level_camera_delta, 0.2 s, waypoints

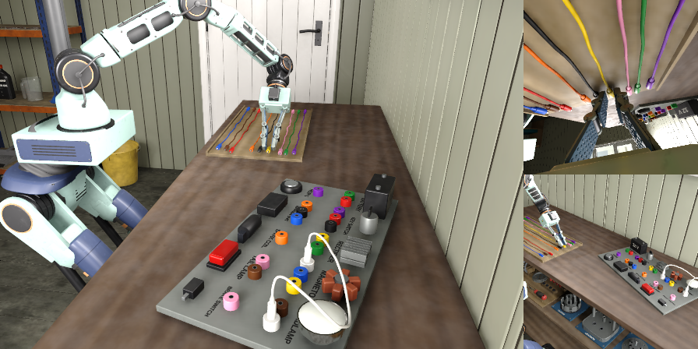R 25 413 1174, -13 70 -70, 99 1 -17, 15. Base. Camera 446, 0 40 91, 100 0 0

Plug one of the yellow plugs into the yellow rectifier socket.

R500500500500500500485 B500500500
